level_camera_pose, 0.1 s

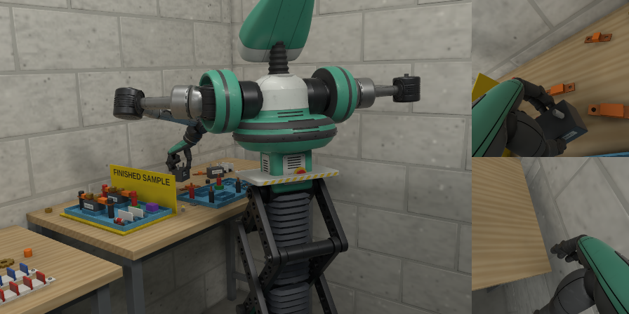R 334 311 1933, 0 100 0, -20 0 98, 96, tips 15 -12 123, 21 106 124, 4 106 125, -13 107 122, -28 104 102. L -234 405 1726, -1 100 0, 93 1 -37, 38, tips 15 -18 124, 24 -71 125, 6 -71 125, -10 -42 56, -22 -42 51. Base. Camera 502, -1 20 98, 100 3 0
R584578733500600500480500598096t500500500i500500500m500500500r500500500l500500500 L442601682499600500593501463038t500500500i500500500m500500500r500500500l500500500 B500500500

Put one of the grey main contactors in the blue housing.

L454602678499600500587500450023t504461487i498519495m500518493r500500501l500500501
